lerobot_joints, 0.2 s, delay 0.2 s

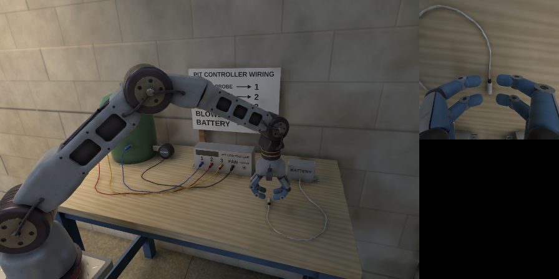R joints 51 45 75 0 60 -146, 725 -527 45, 0 0 -100, -9 100 0, 23, tips 18 -19 130, 18 20 130, -18 19 130, -18 -19 131. Torso joints 350. Base. Camera -8 -601 556, 87 33 -38, 33 -94 -6
{"j1.pos": 51.2, "j2.pos": 45.3, "j3.pos": 74.7, "j4.pos": -0.2, "j5.pos": 59.8, "j6.pos": -146.3, "grip.pos": 18, "thumb_x.pos": 18.0, "thumb_y.pos": -19.3, "thumb_z.pos": 130.3, "index_x.pos": 18.4, "index_y.pos": 19.5, "index_z.pos": 130.4, "middle_x.pos": -18.4, "middle_y.pos": 18.9, "middle_z.pos": 130.2, "ring_x.pos": -18.4, "ring_y.pos": -18.8, "ring_z.pos": 131.0, "t1.pos": 350.1, "forward.pos": 0.0, "left.pos": 0.0, "turn_left.pos": 0.0}

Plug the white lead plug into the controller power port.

{"j1.pos": 51.1, "j2.pos": 45.7, "j3.pos": 75.1, "j4.pos": -0.3, "j5.pos": 58.9, "j6.pos": -146.0, "grip.pos": 18, "thumb_x.pos": 18.0, "thumb_y.pos": -18.9, "thumb_z.pos": 130.4, "index_x.pos": 18.4, "index_y.pos": 19.5, "index_z.pos": 130.3, "middle_x.pos": -18.4, "middle_y.pos": 18.9, "middle_z.pos": 130.2, "ring_x.pos": -18.4, "ring_y.pos": -18.7, "ring_z.pos": 131.1, "t1.pos": 350.1, "forward.pos": 0.0, "left.pos": 0.0, "turn_left.pos": 0.0}
